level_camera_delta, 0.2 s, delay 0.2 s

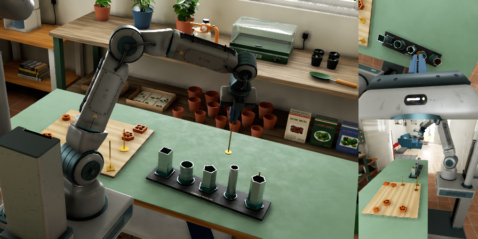R 224 720 1316, -1 95 32, 100 0 0, 2. Base. Camera 1047, 3 49 87, 100 -6 0

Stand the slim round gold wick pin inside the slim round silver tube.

R526527479500501500498 B500500500
